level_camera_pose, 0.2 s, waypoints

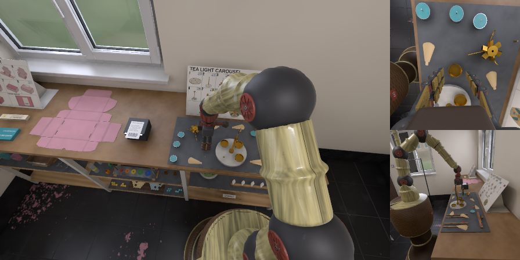R 61 790 472, 0 100 1, 2 -1 100, 61. Base. Camera 865, 0 82 57, 100 0 0
R515697368500600501502499600061 B500500500

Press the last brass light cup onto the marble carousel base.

R515697368500600500502500600061
